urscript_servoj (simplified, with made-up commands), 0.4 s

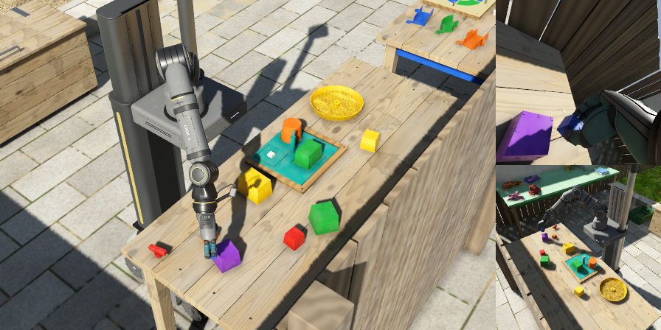R joints 50 45 14 91 -64 16 65, 484 -357 97, 0 0 -100, 64 -77 0, 21, tips 13 22 104, 17 56 105, 3 56 105. Torso joints 576. Base. Camera 1181 -1033 1335, -46 56 -69, 78 63 -2
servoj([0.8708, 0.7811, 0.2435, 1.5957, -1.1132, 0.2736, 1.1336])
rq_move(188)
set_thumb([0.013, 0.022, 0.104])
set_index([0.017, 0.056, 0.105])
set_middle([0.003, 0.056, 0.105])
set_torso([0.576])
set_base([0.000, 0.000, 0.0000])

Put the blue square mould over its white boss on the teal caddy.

servoj([1.1718, 0.7357, 0.5484, 1.7889, -1.1140, 0.1508, 0.6979])
rq_move(234)
set_thumb([0.014, 0.034, 0.101])
set_index([0.017, 0.048, 0.103])
set_middle([0.004, 0.051, 0.104])
set_base([0.000, 0.000, 0.0001])
